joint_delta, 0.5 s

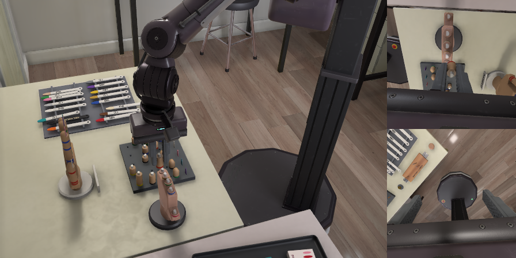R joints 155 -5 -135 97 -28 59 -161, 442 36 1144, 0 0 -100, 0 -100 0, 110. L joints 12 129 -63 97 -39 32 34, 215 659 962, 0 0 -100, 79 62 0, 15. Torso joints 739. Base. Camera -82 1253 1626, 26 -71 -66, -93 -37 3

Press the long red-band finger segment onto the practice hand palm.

R500500500499500500500500 L516479394414547540438485 B500500500
